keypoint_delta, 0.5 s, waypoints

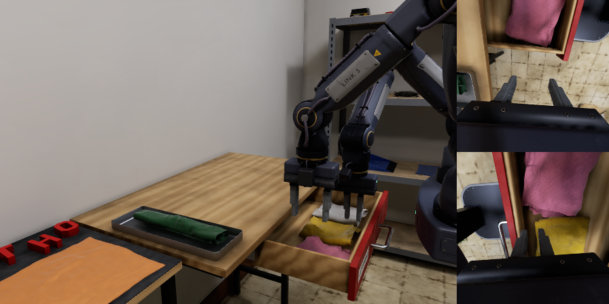R 341 411 892, 1 100 -1, -86 1 51, 20. L 176 323 718, 0 100 1, 86 0 -51, 60. Base. Camera 1219, -1 24 97, 100 3 0

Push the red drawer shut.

R551496507517496493509501497 L500500500
